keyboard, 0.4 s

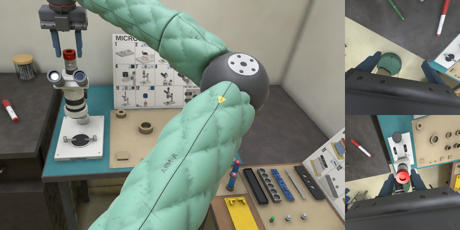R -256 344 728, 0 100 2, 99 0 17, 45. L -581 425 594, 0 100 0, 90 0 44, 110. Camera 680, 6 59 81, 100 -10 0

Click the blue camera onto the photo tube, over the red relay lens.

R> d2 r10 w1
